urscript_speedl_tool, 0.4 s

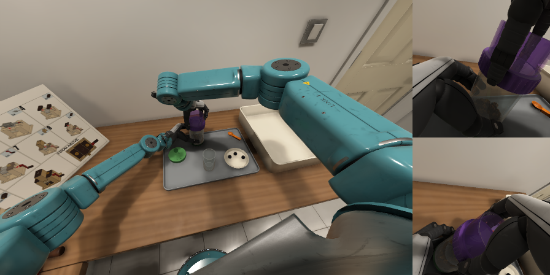R -45 388 447, -1 100 0, 65 0 76, 68, tips 15 5 125, 21 87 126, 4 88 125. L -49 465 446, 87 47 15, 18 0 -98, 59, tips 15 -8 124, 22 -82 126, 4 -82 125. Base. Head -24 47. Camera 1332, 0 73 68, 100 0 0

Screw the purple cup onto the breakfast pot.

speedl(in_tool([-0.002, 0.000, -0.001, 0.01, 0.01, 1.60]), a=5) # right
rq_move(115) # right
set_thumb([0.000, 0.000, 0.000]) # right
set_index([0.000, 0.000, 0.000]) # right
set_middle([0.000, 0.000, 0.000]) # right
speedl(in_tool([0.000, 0.000, 0.000, 0.00, 0.00, 0.00]), a=5) # left
rq_move(137) # left
set_thumb([0.000, 0.000, 0.000]) # left
set_index([0.000, 0.000, 0.000]) # left
set_middle([0.000, 0.000, 0.000]) # left
set_base([0.000, 0.000, 0.000])
set_head([0.00, 0.00])
